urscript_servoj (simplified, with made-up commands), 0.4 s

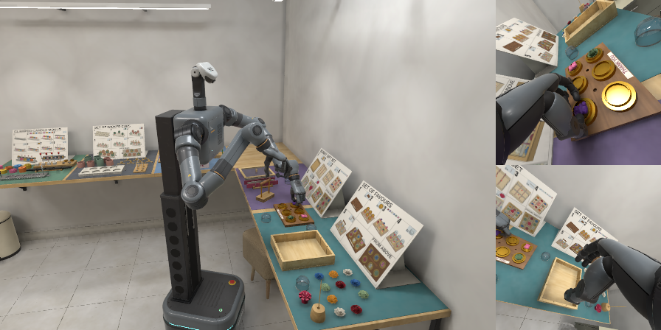R joints 18 48 -12 144 42 -101 40, 469 -190 352, -1 -1 -100, 98 21 -1, 63, tips 17 7 124, 27 86 125, 6 86 125, -13 40 66. L joints 43 61 -79 99 67 -23 -5, 533 171 28, 0 0 -100, -57 82 0, 15, tips 17 -24 107, 26 -68 108, 6 -44 74, -13 -40 66. Torso joints 786. Base. Camera 652 -1449 871, -23 91 -35, 97 24 -1
right: servoj([0.3118, 0.8328, -0.2165, 2.5095, 0.7298, -1.7559, 0.6958])
right: rq_move(89)
right: set_thumb([0.017, 0.007, 0.124])
right: set_index([0.027, 0.086, 0.125])
right: set_middle([0.006, 0.086, 0.125])
right: set_ring([-0.013, 0.040, 0.066])
left: servoj([0.7495, 1.0615, -1.3800, 1.7224, 1.1681, -0.3939, -0.0940])
left: rq_move(215)
left: set_thumb([0.017, -0.024, 0.107])
left: set_index([0.026, -0.068, 0.108])
left: set_middle([0.006, -0.044, 0.074])
left: set_ring([-0.013, -0.040, 0.066])
set_torso([0.786])
set_base([0.000, 0.000, 0.0000])

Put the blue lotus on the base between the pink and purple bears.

right: servoj([0.3128, 0.8329, -0.2181, 2.5122, 0.7288, -1.7580, 0.6982])
right: set_index([0.027, 0.087, 0.125])
left: servoj([0.7429, 1.1497, -1.3599, 1.7989, 1.1839, -0.3922, -0.0879])
left: set_index([0.025, -0.068, 0.108])
left: set_middle([0.006, -0.044, 0.075])
left: set_ring([-0.013, -0.040, 0.067])
set_base([0.000, 0.000, 0.0002])
